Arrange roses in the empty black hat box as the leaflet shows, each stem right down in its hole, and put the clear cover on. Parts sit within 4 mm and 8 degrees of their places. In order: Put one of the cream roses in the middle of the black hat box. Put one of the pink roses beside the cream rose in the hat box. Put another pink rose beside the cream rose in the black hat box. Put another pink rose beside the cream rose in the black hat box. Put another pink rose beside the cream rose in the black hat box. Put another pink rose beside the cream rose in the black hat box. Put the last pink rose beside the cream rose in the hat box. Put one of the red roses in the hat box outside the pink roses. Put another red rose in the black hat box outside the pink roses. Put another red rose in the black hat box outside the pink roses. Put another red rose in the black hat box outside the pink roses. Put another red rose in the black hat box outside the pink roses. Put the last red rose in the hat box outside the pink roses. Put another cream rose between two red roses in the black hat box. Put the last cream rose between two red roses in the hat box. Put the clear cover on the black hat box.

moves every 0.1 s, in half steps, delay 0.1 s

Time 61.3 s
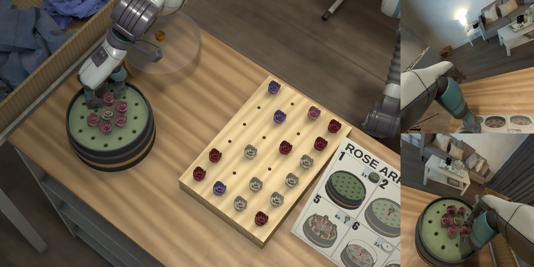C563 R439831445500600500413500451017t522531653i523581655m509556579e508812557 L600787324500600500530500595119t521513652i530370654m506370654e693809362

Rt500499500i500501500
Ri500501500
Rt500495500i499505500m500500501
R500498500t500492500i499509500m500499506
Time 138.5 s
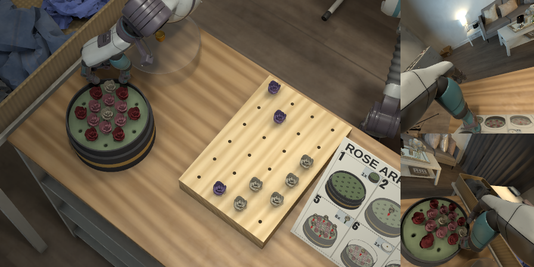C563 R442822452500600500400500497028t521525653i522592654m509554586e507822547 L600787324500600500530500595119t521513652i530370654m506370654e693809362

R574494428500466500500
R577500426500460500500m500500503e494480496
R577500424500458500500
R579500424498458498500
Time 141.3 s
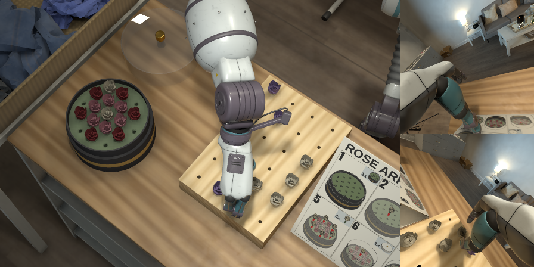C563 R517833380499600501484501401028t521524653i522592654m508554593e501766519 L600787324500600500530500595119t521513652i530370654m506370654e693809362

R504532496t500505500i500496500
R504538498t500505500
R502530500t500505500i500496500
R500516500t500504500i500496500
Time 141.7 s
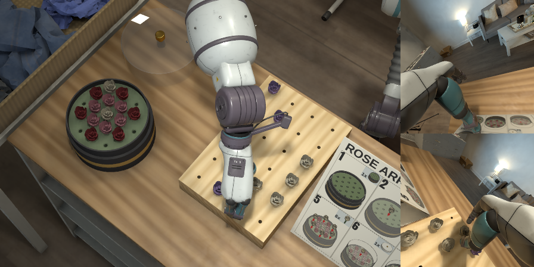C563 R518839380500600501484501401022t521529653i522589654m508554593e501766517 L600787324500600500530500595119t521513652i530370654m506370654e693809362

R500506500t500504500i501496500
Rt500504500i501496500
Rt500504500i500496500
Rt500500499i499500500
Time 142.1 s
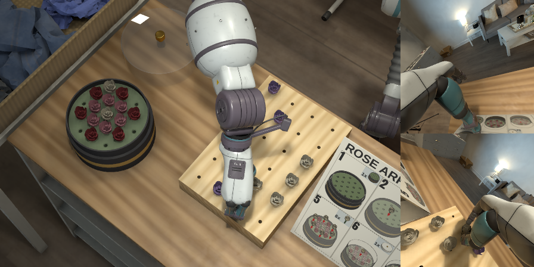C563 R518840380500600501484501401016t522533653i523585655m508554593e501766517 L600787324500600500530500595119t521513652i530370654m506370654e693809362

Rt500504499i500496499m500500499
Rt500508498i501492498m500500496
R500488500t501510498i502490498
R500466500i501491498m500500496
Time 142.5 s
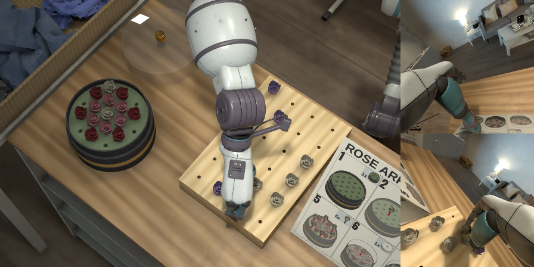C563 R518840380500600501484501401014t521534653i523584654m508554590e501766517 L600787324500600500530500595119t521513652i530370654m506370654e693809362

R500434500t501510498i501491498m500500496
R500408500m500500496
R489396507500502500500m500500496
R470400522500506500500
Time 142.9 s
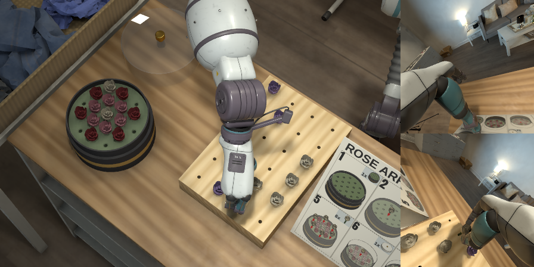C563 R518827380499600500484500401014t521535653i523584654m509554585e502763520 L600787324500600500530500595119t521513652i530370654m506370654e693809362

R447420538500510500500m500500496
R425444552500510500500
R413470559502510500500m500501497
R406486564502510500500
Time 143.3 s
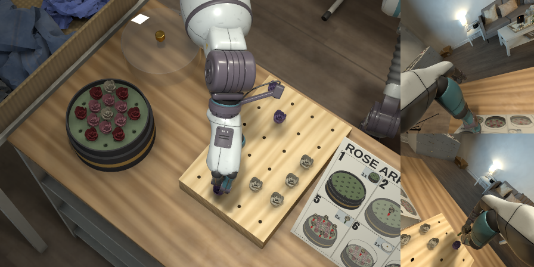C563 R507812388499600499478499402014t521535653i523584654m509554581e501771529 L600787324500600500530500595119t521513652i530370654m506370654e693809362

R404496564502510500500
R404500564502510500500m500501499
R404502564502510500500
R404504566502510500500
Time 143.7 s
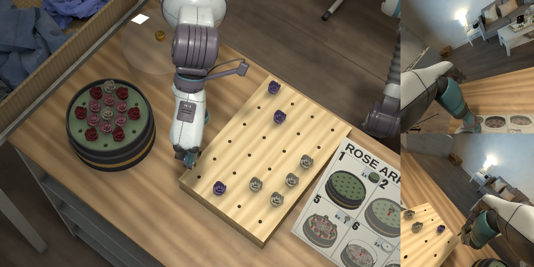C563 R488810400500600500472500404014t521535653i523584654m509556579e500788537 L600787324500600500530500595119t521513652i530370654m506370654e693809362

R404504566502510500500
R404504564502510502500
R404502564502510502500e505542512
R404502564502510502500e505534510
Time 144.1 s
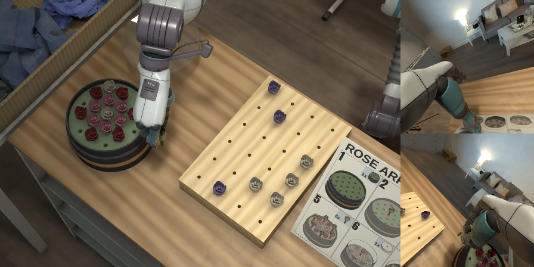C563 R469810413500600499466499406015t521535653i523584654m509556579e501802540 L600787324500600500530500595119t521513652i530370654m506370654e693809362

R404502566504510500500
R404502566502510502500
R404504566502510502500
R404504564502510502500
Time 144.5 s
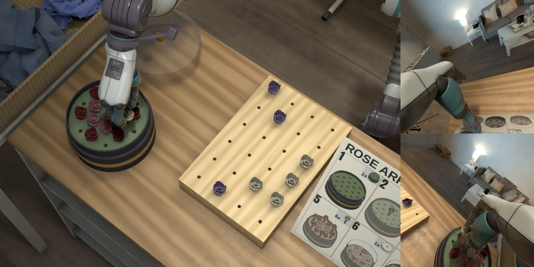C563 R450810426500600500460500408015t521535653i523584654m509556579e502808541 L600787324500600500530500595119t521513652i530370654m506370654e693809362

R404502564502510502500
R404502566502510502500
R411500561502510502500
R423500552502508502500
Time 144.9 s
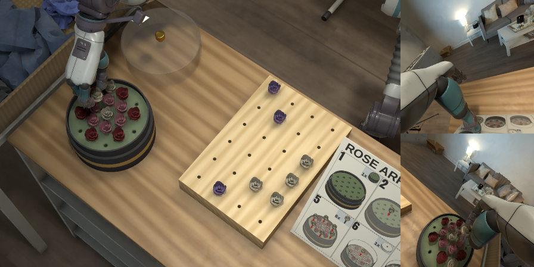C563 R431810439500600500454500411015t521535653i523584654m509556579e502808541 L600787324500600500530500595119t521513652i530370654m506370654e693809362

R447504536502506502500
R474514518
R492516503
hold
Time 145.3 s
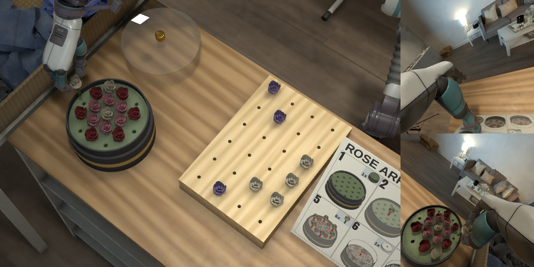C563 R422812445500600500451500413015t521535653i523584654m509556579e502808541 L600787324500600500530500595119t521513652i530370654m506370654e693809362

hold
hold
R500514500
R500528502
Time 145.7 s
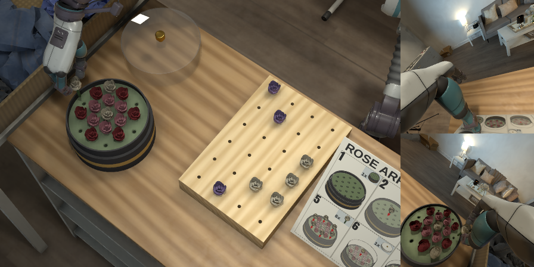C563 R422812445500600500451500413015t521535653i523584654m509556579e502809541 L600787324500600500530500595119t521513652i530370654m506370654e693809362

R498540502
R498538500
R500540500
R502538500
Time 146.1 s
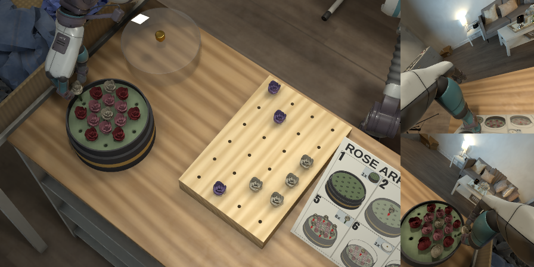C563 R422820445500600500451500413015t521535653i523584654m509556579e503814542 L600787324500600500530500595119t521513652i530370654m506370654e693809362

R500534500e505516508
R500530500
R500518500
hold
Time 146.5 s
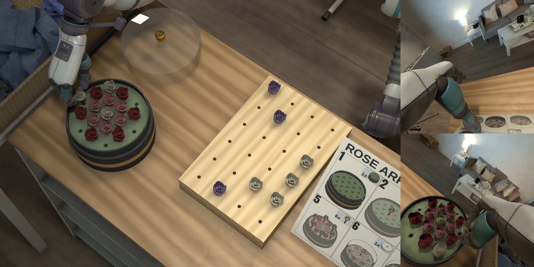C563 R422826445500600501451500413015t521535653i523584654m509556579e504817543 L600787324500600500530500595119t521513652i530370654m506370654e693809362

hold
hold
R500498500t501505499i501495499
Rt500499500i500499500
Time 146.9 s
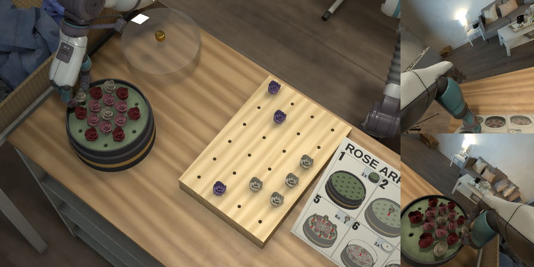C563 R422826445500600500451500413016t521533653i523584654m509556579e504817543 L600787324500600500530500595119t521513652i530370654m506370654e693809362

Ri500501500
hold
Rt500499500i500501500
Ri500501500
Rt500495500i499505500m500500501
R502496498t500492500i499507500m500499506
R510480495i499505500m500498509
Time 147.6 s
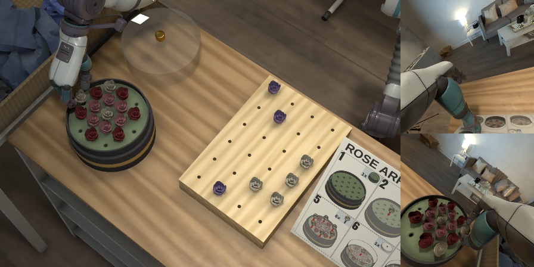C563 R422826445500600500451500413022t521530653i522589655m509556580e504817543 L600787324500600500530500595119t521513652i530370654m506370654e693809362

R525466486500498500500m500498509
R557468471500492500500m500500507
R586484457500486500500
R601496448500480500500m500501503
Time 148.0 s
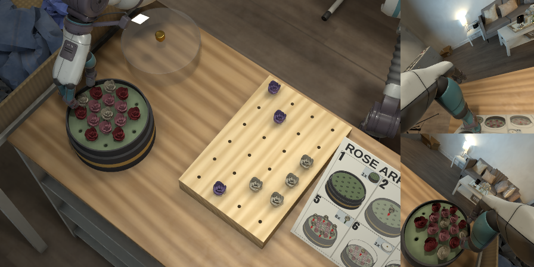C563 R430821441499600500454500411028t521525653i522592655m509554591e504817543 L600787324500600500530500595119t521513652i530370654m506370654e693809362

R605500445500476500500
R607502445500474498500
R607502445500474498500
R607502445500474498500
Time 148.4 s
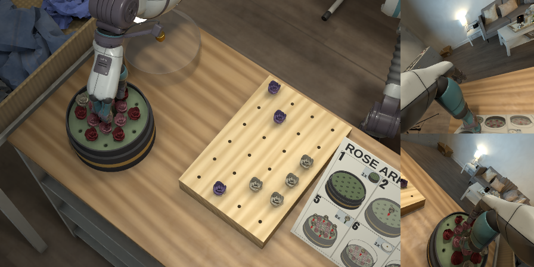C563 R450821431499600501468500405028t521524653i522592655m509554593e505819543 L600787324500600500530500595119t521513652i530370654m506370654e693809362

R607502445498474498500e496484498
R607506445498474498500
R605506445498474498500
R605508445500474498500
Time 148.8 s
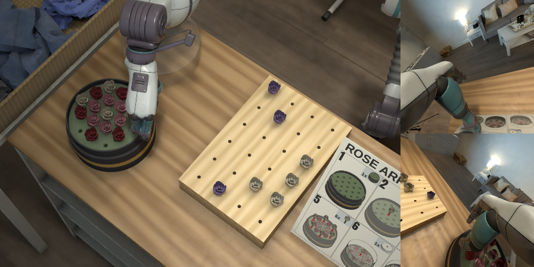C563 R472822420498600501486500401028t521524653i522592655m509555593e504816542 L600787324500600500530500595119t521513652i530370654m506370654e693809362

R605510445500474498500
R607514445498474498500
R605518445498474498500
R605520447498474498500
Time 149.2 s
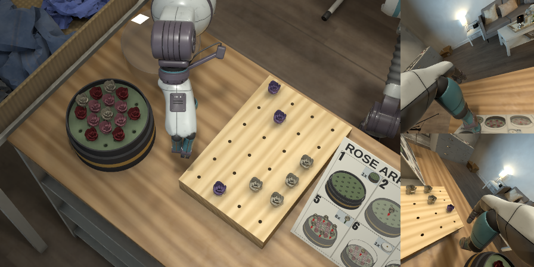C563 R493824409498600501503501400028t521524653i522592655m509555593e502806540 L600787324500600500530500595119t521513652i530370654m506370654e693809362

R603520447498474498500
R605522447498474498500
R603522447498474498500e497376464
R595520450498476498500e500392452
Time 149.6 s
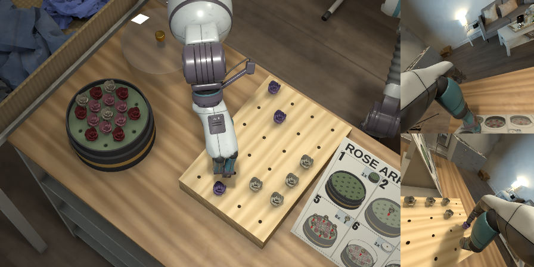C563 R514829399498600501521501402028t521524653i522592655m509555593e500783534 L600787324500600500530500595119t521513652i530370654m506370654e693809362

R582520457498480498500e502416450
R551516472498488498500e503450468
R521512490
R500508498
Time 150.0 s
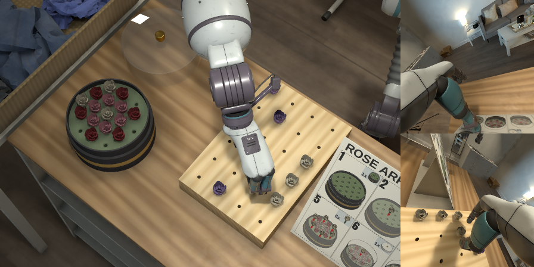C563 R528832391498600501532502405028t521524653i522592655m509555593e501771527 L600787324500600500530500595119t521513652i530370654m506370654e693809362

R498506500
hold
hold
hold
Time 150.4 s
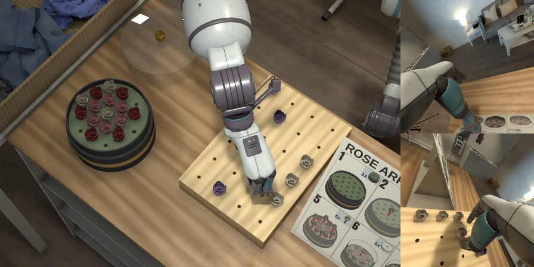C563 R528833392499600500532501405028t521524653i522592655m509555593e501771527 L600787324500600500530500595119t521513652i530370654m506370654e693809362

hold
hold
R498516502t500503500i500497500
R498534502t500505500i500495500
R498540502
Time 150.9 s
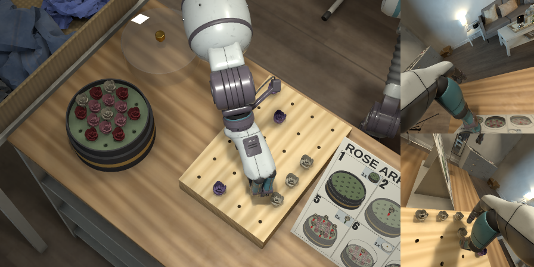C563 R527835392499600500532501405026t521526653i522591655m509555593e501772527 L600787324500600500530500595119t521513652i530370654m506370654e693809362

R498528500t500504500i501495500
R500516500t500504500i501495500
R500508500i501495500
Rt500504500i500496500
